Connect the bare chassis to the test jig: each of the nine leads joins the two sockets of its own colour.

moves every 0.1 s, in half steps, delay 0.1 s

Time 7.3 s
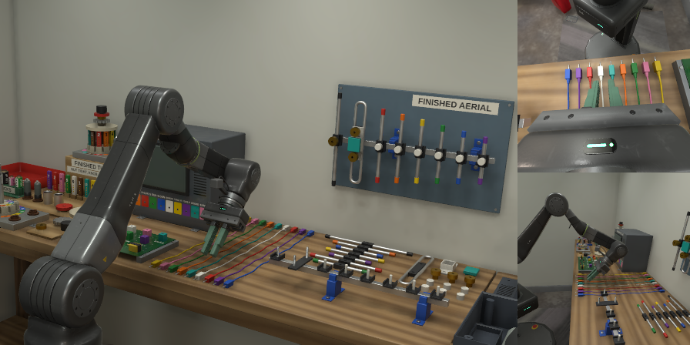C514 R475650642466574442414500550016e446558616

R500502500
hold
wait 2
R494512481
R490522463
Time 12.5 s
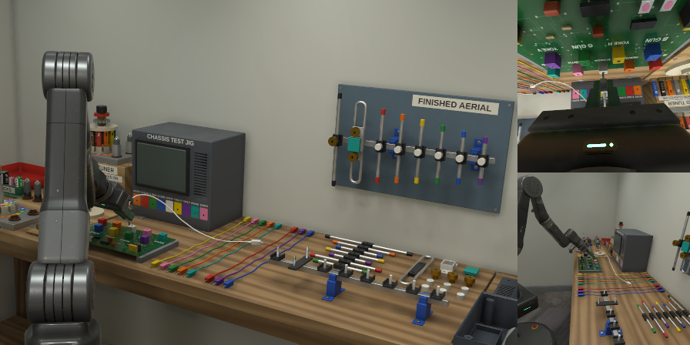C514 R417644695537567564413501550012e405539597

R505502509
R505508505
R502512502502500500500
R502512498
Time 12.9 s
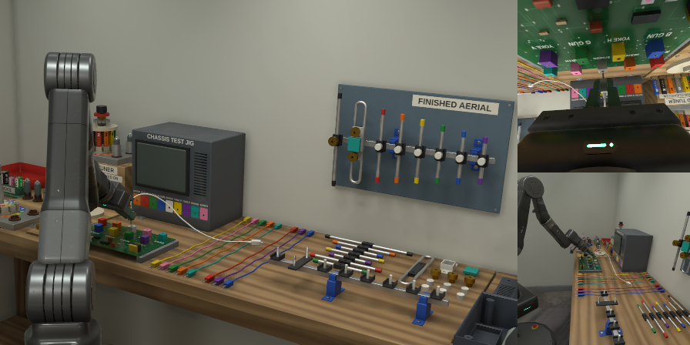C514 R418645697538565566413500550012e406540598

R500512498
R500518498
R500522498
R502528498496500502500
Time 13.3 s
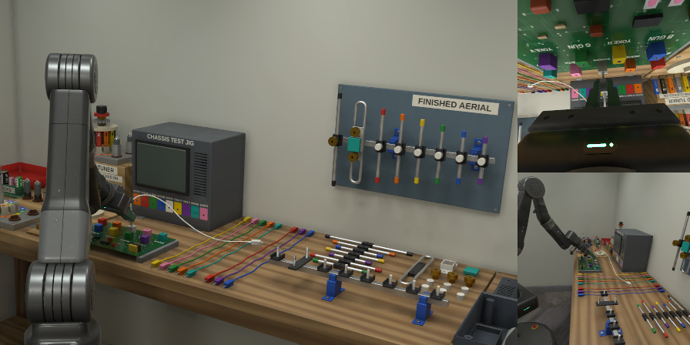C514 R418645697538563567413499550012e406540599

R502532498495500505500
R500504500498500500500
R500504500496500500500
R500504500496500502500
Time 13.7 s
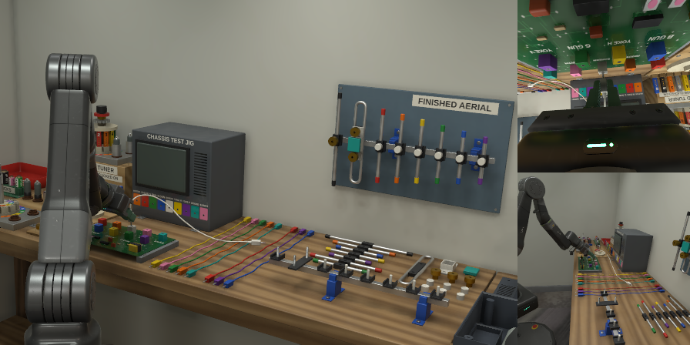C514 R418645697539562568413500550012e406540599

hold
hold
hold
R500502498496500502500
R502500498
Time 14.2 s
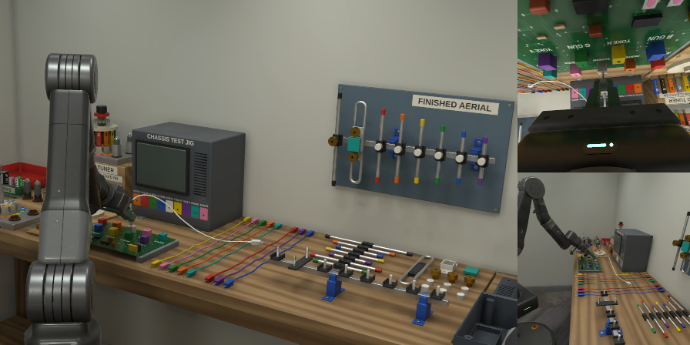C514 R418645697538563567413499550012e406540599

hold
hold
R500500500
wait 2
R500496498
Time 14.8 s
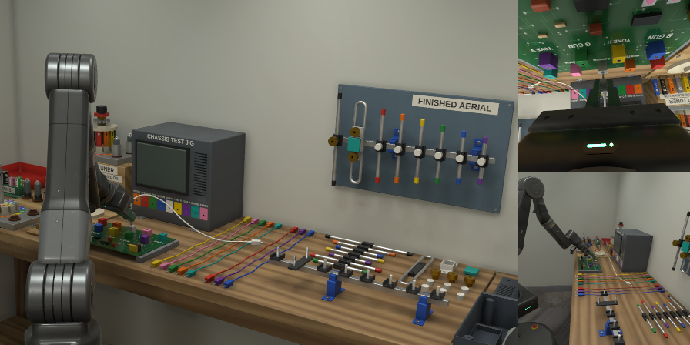C514 R418645697538565566413499550012e406540599

R500490498
R500490498
R502494500
R500496500
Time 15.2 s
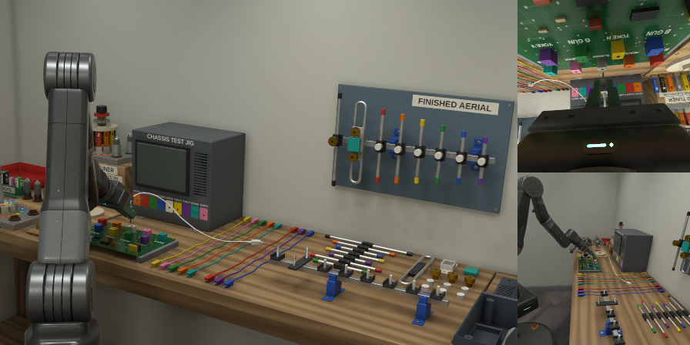C514 R418643697538565566413499550012e406539597

R500500498500500498500
hold
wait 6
R502502498
hold
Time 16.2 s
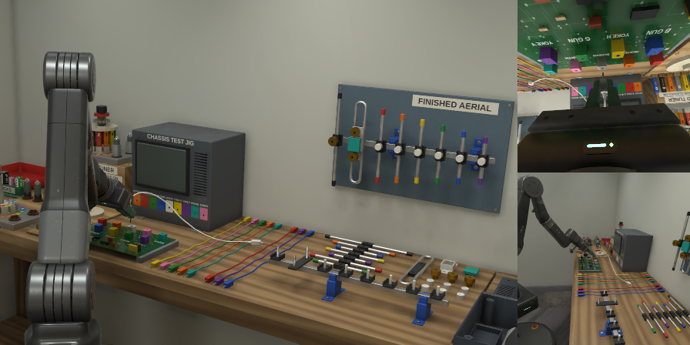C514 R418643696538565566413500550012e405539597

hold
hold
R502504500498500502500
R502508502496500502500
R504512503494500503500
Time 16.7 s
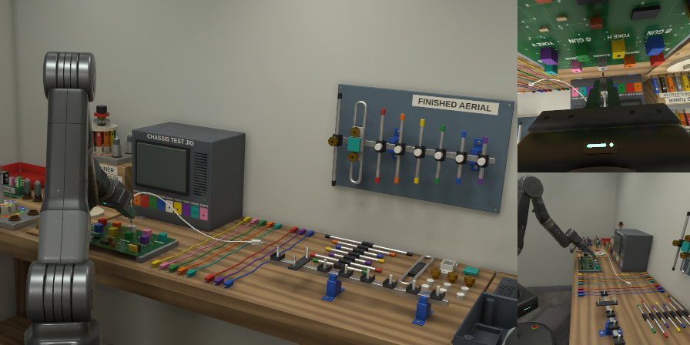C514 R418644697538566565413500550012e405539598

R502512502494500503500
R502512500
R500512500
R500514500
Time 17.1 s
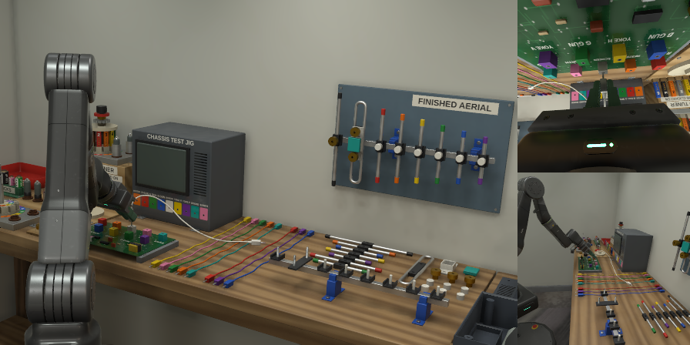C514 R419646697537568564413500550012e405540599

R500514498
R500516498
R502520498
R502518498
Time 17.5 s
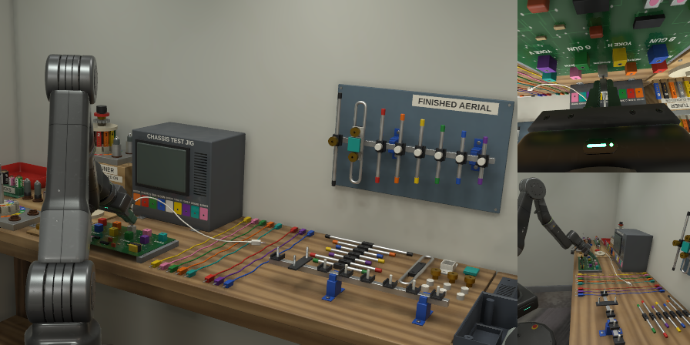C514 R419648697537567564413500550012e405541600

R500522498496500502500
R500526498
R500530496494498503500
R500530496
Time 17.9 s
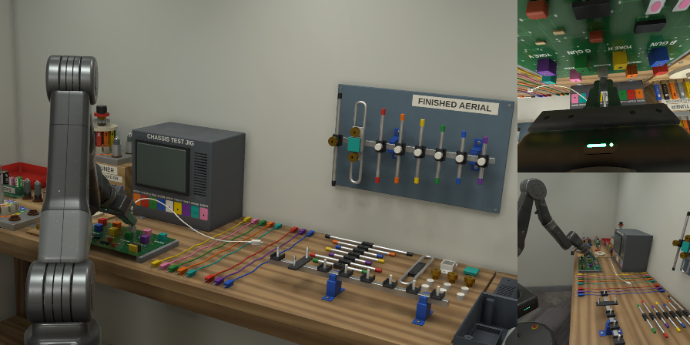C514 R419649697537567564414500550012e406541601

R500532496493500505500
R500502500500500500500
R502502500498500500500
hold
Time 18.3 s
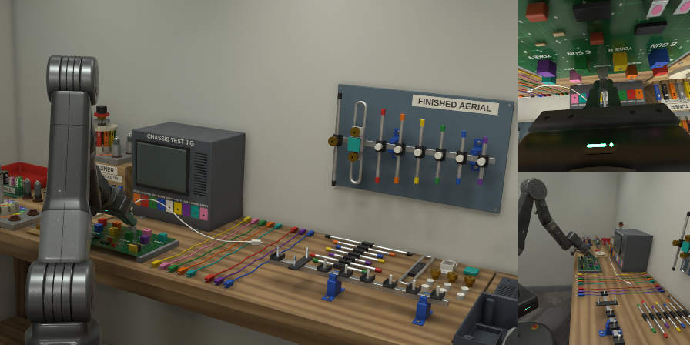C514 R419649697537567565413500550012e406542602

hold
hold
hold
R500500498498500502500
hold
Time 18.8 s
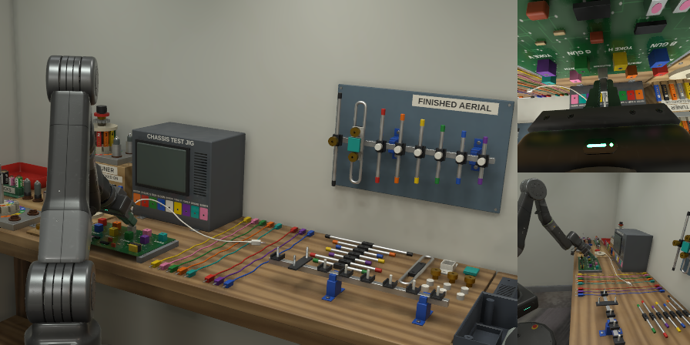C514 R419649697537568564413500550012e406541601

R500498498500500500500
hold
hold
R500500498
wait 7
R500502498500500500510
R500502498500500500509
hold
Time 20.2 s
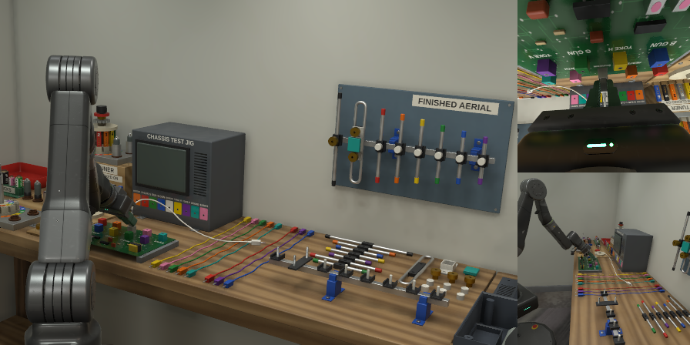C514 R419649697537568563413500550012e406541601

hold
hold
R497484488
R491456473
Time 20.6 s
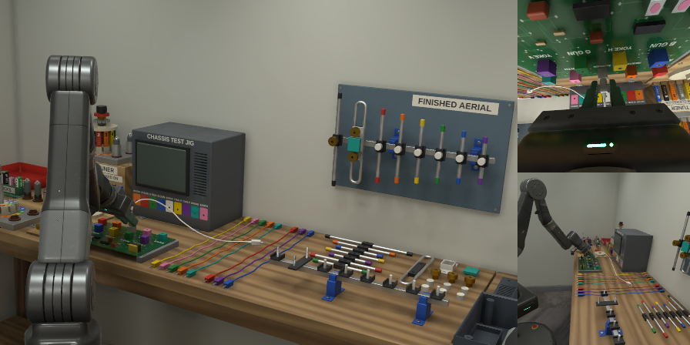C514 R419649697537568563413500550021e406541601

R501426472498498496500
R524406483495496491500
R550420494485488478500
R570454500471478461500
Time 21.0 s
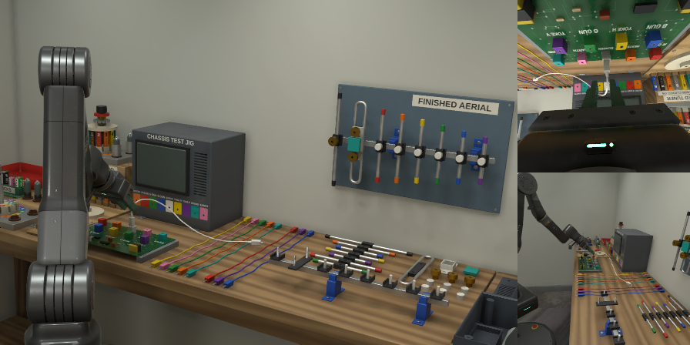C514 R420634693537568563413503548021e405535588

R585488504458468449500
R591506503447462444500
R593514503441460445500
R593518503439460447500
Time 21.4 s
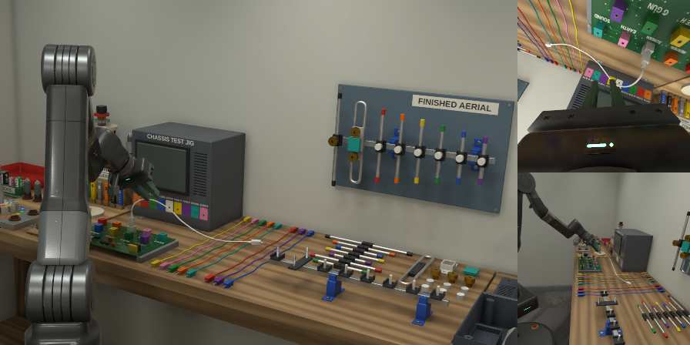C514 R439629693550571550414549516021e409536591

R593520501436458451500
R593520501432458456500
R593518501431456462500
R593518501430456468500
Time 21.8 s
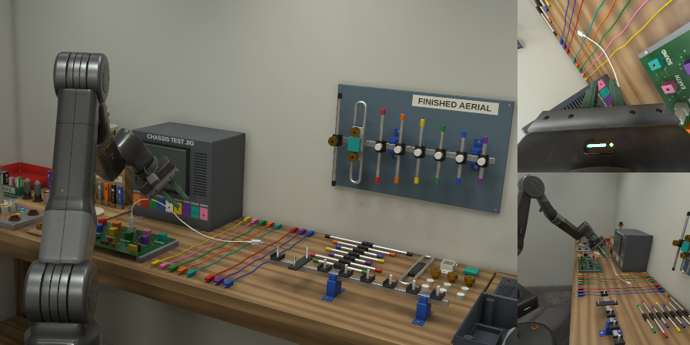C514 R459633694561572533439569462021e414541601

R591518501428456474500
R589518502427456478500
R589518502427454482500
R591520501426454489500
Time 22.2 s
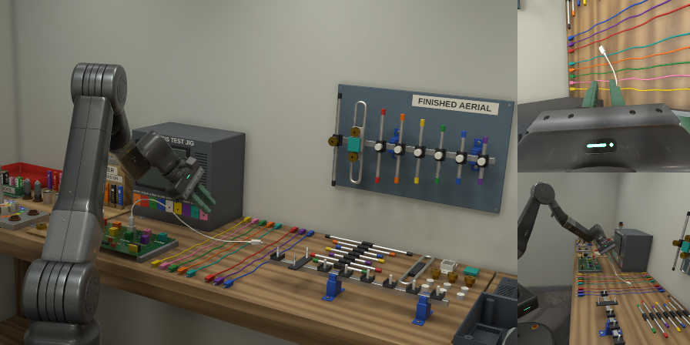C514 R476636695566574517466549420021e419546609

R583532500435460494500
R571552502449466498500
R546558501468478500500
R520550500486490500500
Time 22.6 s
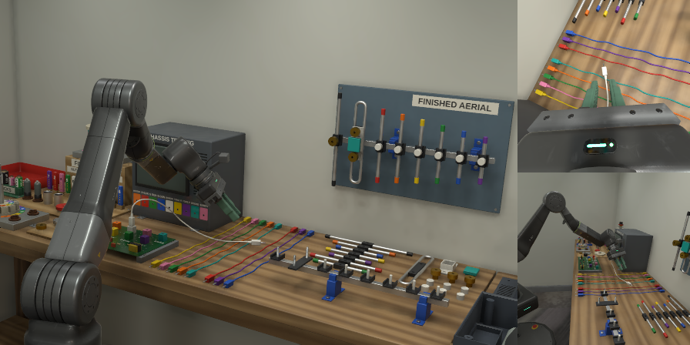C514 R495645695566575500497503400021e429558622

R502530500
R500512498
hold
hold
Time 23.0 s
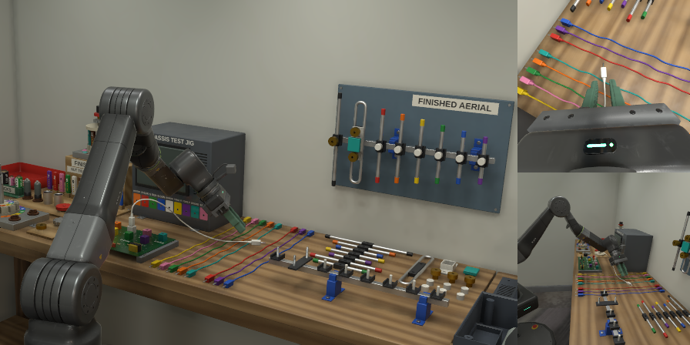C514 R496651695567575499500499400021e429559624

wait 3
R498500498
hold
hold
R504502498
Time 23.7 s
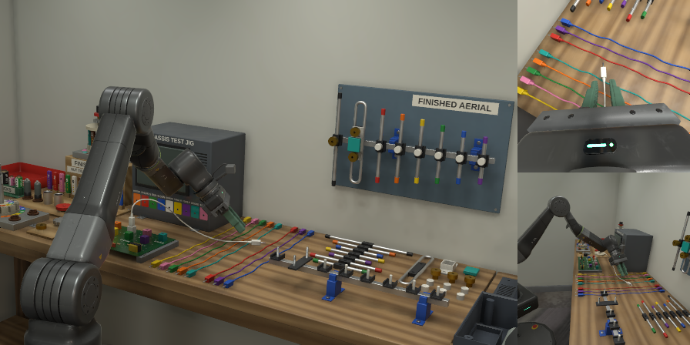C514 R496650695567575499500500400021e429559623

R526512497
R548524498502502498500
R546532499
R528530499
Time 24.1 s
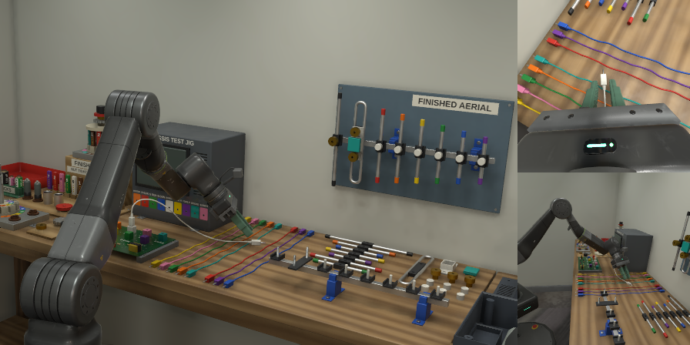C514 R504655695567574499499500400021e433562626

R514522498
R506512497
R502504498
R502502498500500500479
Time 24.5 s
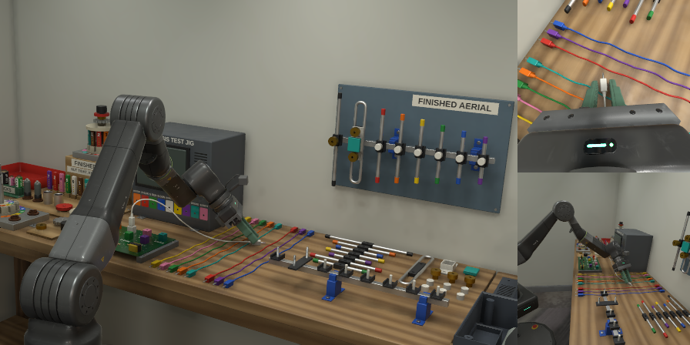C514 R506658695567574499499500400021e435564627

hold
hold
hold
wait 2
R492472499500492502500
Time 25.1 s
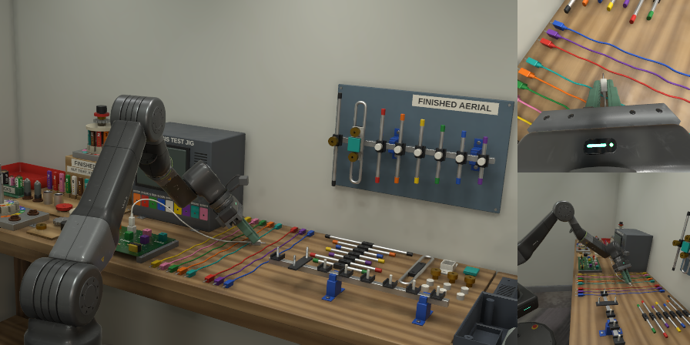C514 R506658695567574499499500400012e435564627

R478442499498482504500
R443424497497462506500
R411426495497442506500
R395424494498432504500
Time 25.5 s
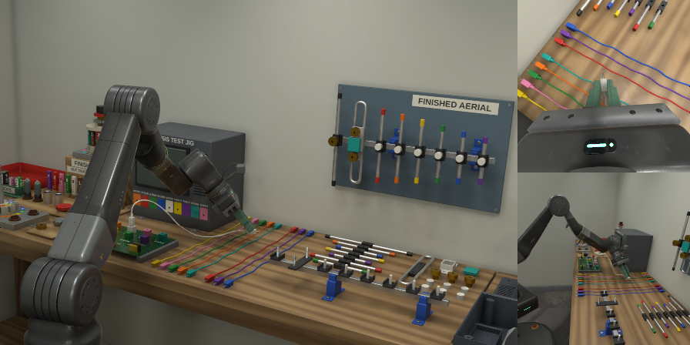C514 R497646695564576512519499402012e428551614

R391428499500432502500
R386436510504434500500
R382448524506438497500
R383470546504448498500
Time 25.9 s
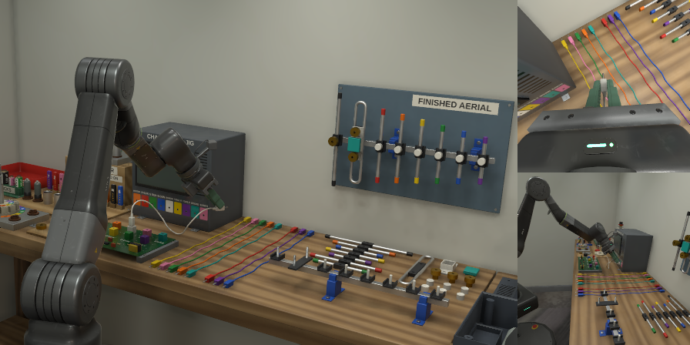C514 R473631696550576541564500423012e419539596

R387492564502458500500
R394512577502468500500
R401526582502476500500
R409548581502484500500
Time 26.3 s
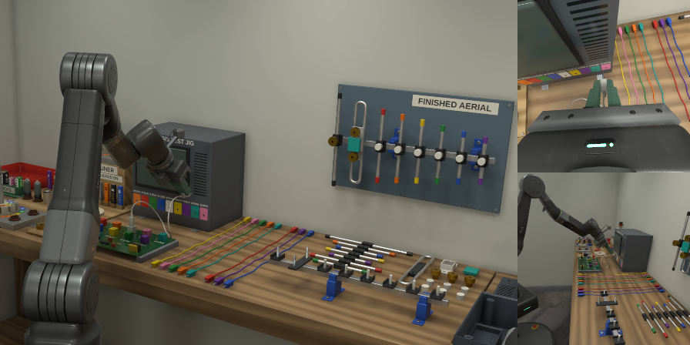C514 R452629708539575554582499443012e414540599

R420562572502490502500
R448566555
R478560539
R499546524
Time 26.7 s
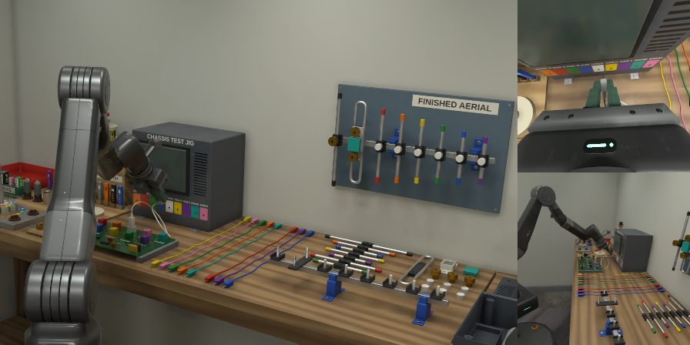C514 R436640724534574558586500450012e409549613

R506532513
R504516503
R502506500
hold
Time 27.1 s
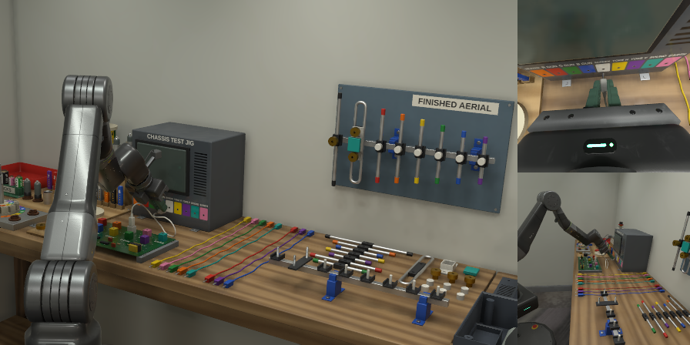C514 R436648727533574558586500450012e409553619

hold
hold
hold
hold
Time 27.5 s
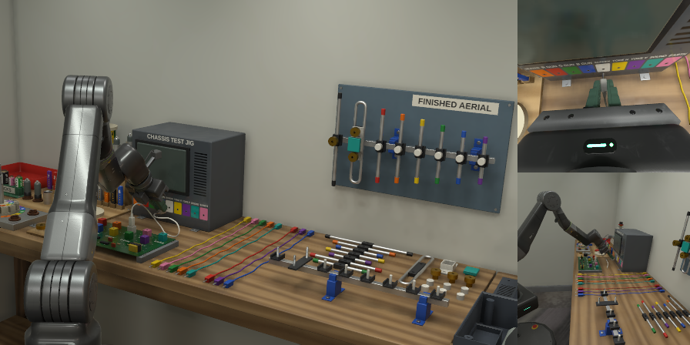C514 R436648728533574558586500450012e409553619

hold
hold
hold
hold
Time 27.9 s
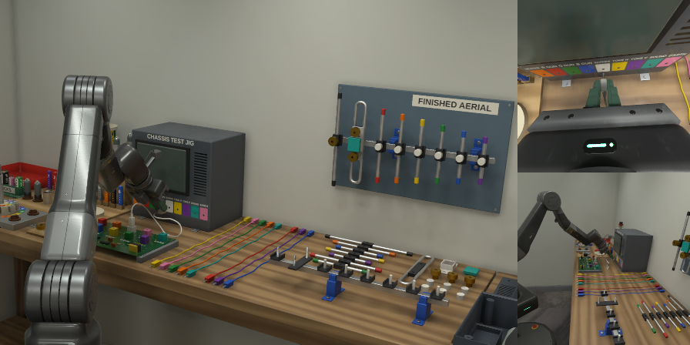C514 R436648727533574558586500450012e409553619

hold
hold
hold
hold
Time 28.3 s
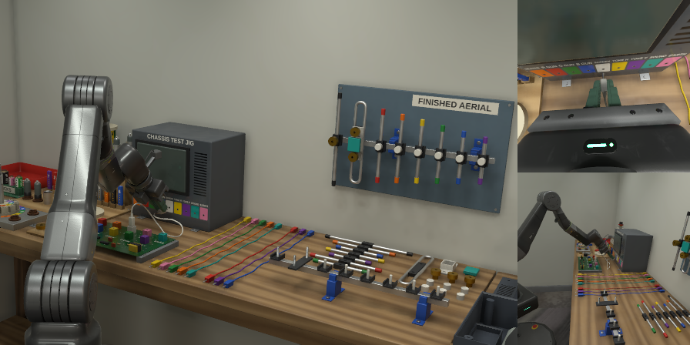C514 R436648727533574558586500450012e409553619

hold
hold
hold
hold
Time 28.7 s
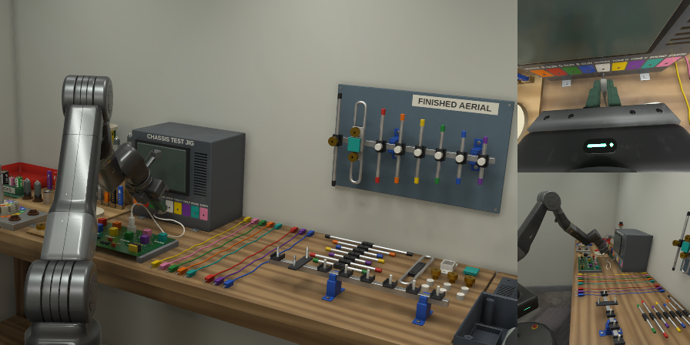C514 R436648727533574558586500450012e409553619

hold
hold
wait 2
R502500500502498498500
R506498503
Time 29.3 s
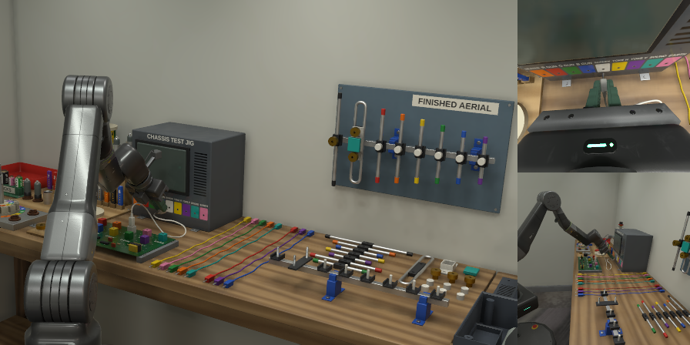C514 R436648728534574559587500450012e409553619

R509498507
R507498509
R505500507
R505500507
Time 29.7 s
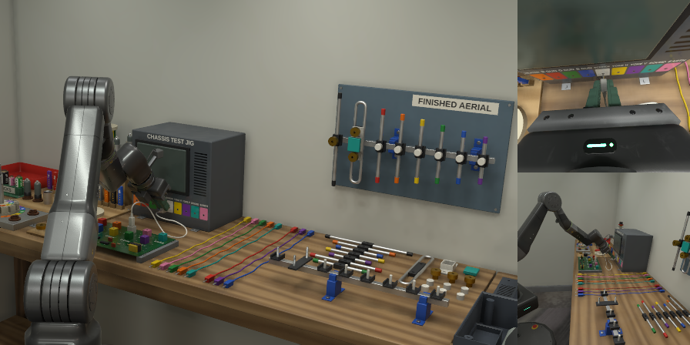C514 R437647729534574559587500450012e410554620

R507502509
R507502511
R507502511
R508502513504500498500
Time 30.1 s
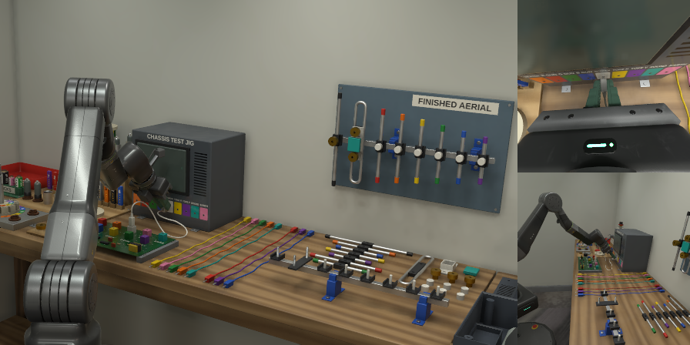C514 R438647731533574558587500450012e410555621

R510502517
R512502519
R513500523506500497500
R513500521
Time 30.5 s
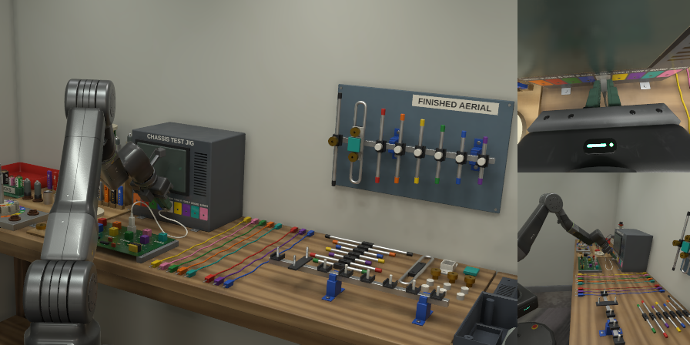C514 R439647732534574559587499450012e410555621

R515500524508500497500
R502504500500500500500
R500502498500500500500
hold
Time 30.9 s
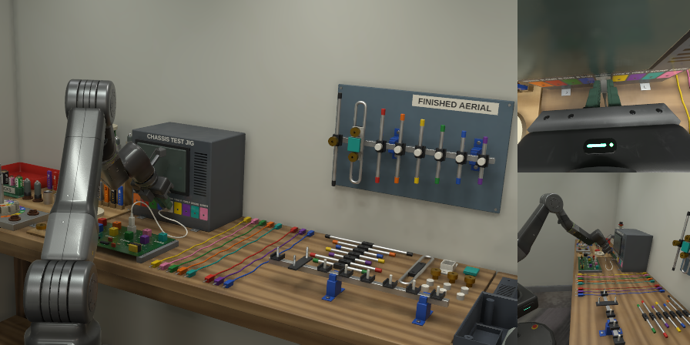C514 R439647732534573559587499450012e410556622

hold
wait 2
R502502496502500500500
hold
R499502494
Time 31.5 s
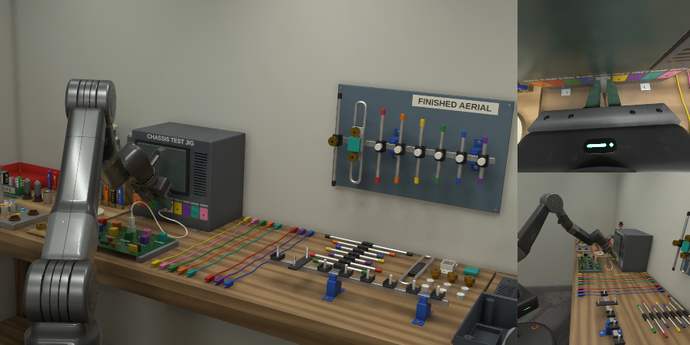C514 R439647732534573560587500451012e410555621

hold
hold
R500500498500500500500
hold
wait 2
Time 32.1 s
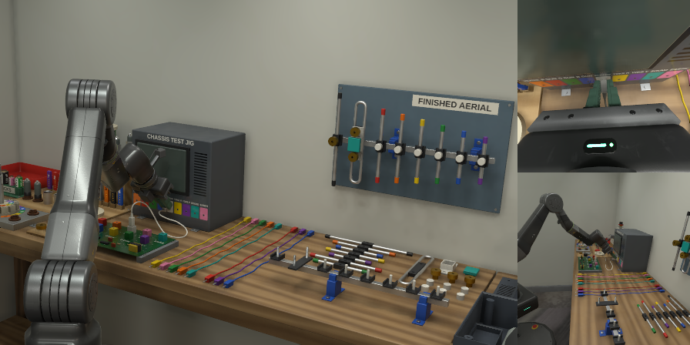C514 R439647732534572560587500450012e410555621

R500500498500500500510
hold
hold
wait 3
R497492490
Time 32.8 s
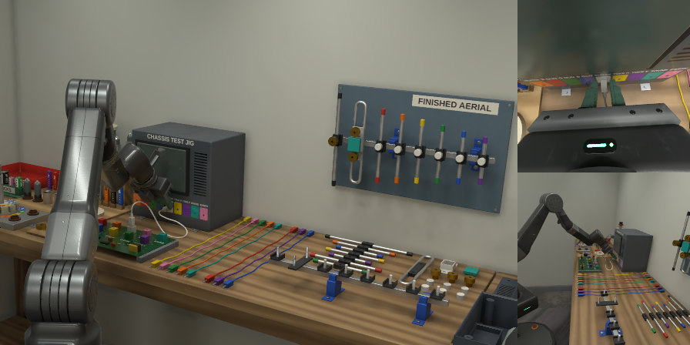C514 R439647732534573560587500450022e410555621

R489470473498500500500
R489446455498506504500
R503430443499520512500
R522436435499540522495
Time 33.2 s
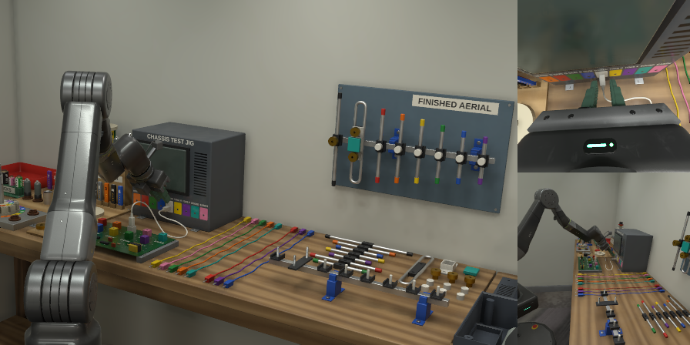C514 R438636724535574557583503445022e409548612

R532468428498560530500
R533498424498574536500
R533512424498580536500
R533518426498582532500
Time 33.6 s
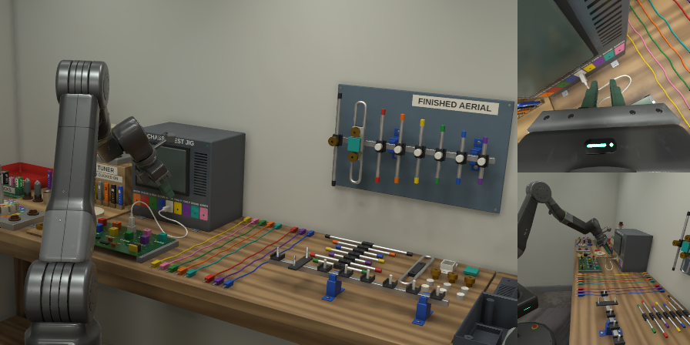C514 R443633711539583541551518416018e410544606

R532520428495582529500
R529518426495582527500
R529518426495584525500
R528518428494584521500
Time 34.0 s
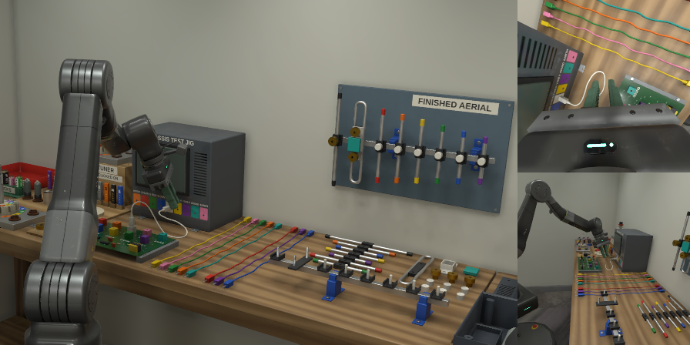C514 R450637693536592512482520404017e413543605

R526518428490584519500
R526516428488582518500
R524516431488582514500
R522516431483582510500
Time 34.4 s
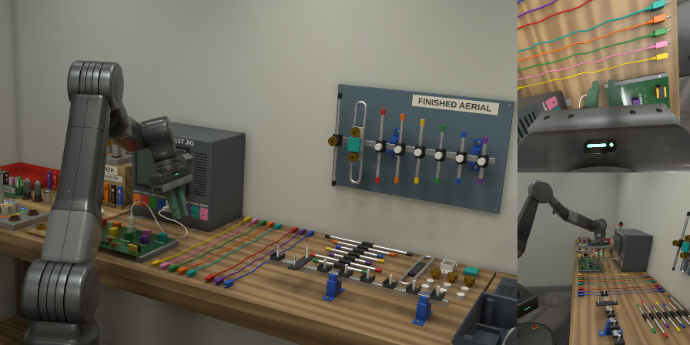C514 R456640678523596486428508431017e418544607

R522514431481580508500
R522512433479578507500
R520512433475576507500
R518512435470576506500
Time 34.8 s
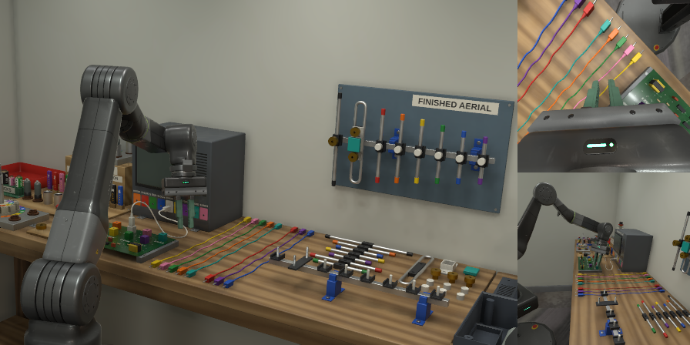C514 R460642664502593463402496483017e425547610

R518510435468574504500
R519512437466570502500
R517520440462564503500
R512530448466552504500
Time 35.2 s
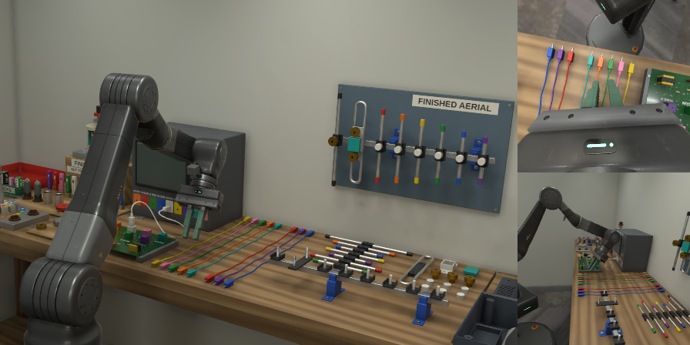C514 R464645650476581446407497536017e435552614

R508534469478532503500
R502530486490514501500
R500518496
hold
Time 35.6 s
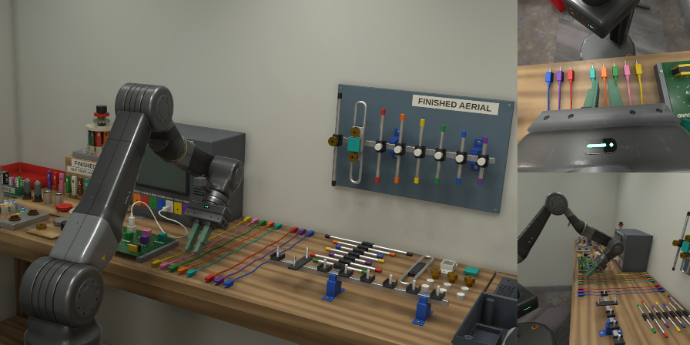C514 R465651646466574442414500550017e440556617

hold
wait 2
R487514477
R475528457500498500500
R475532459
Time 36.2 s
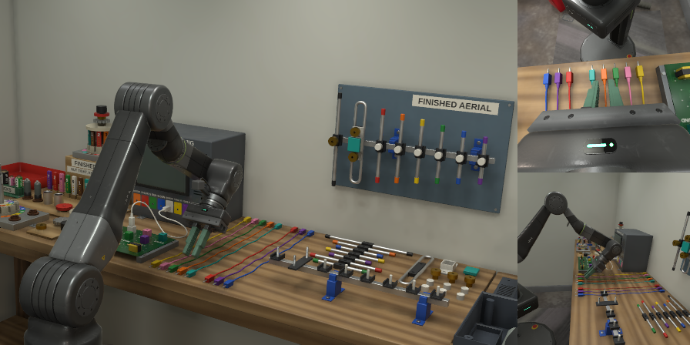C514 R462654642467574442413500550017e439555615

R485530474
R492522485
R497514492
hold
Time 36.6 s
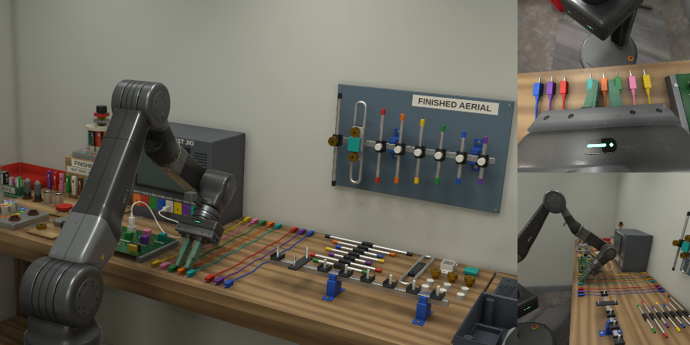C514 R460658638467575442413500549017e439554615

R500502498500500500483
hold
hold
hold
hold
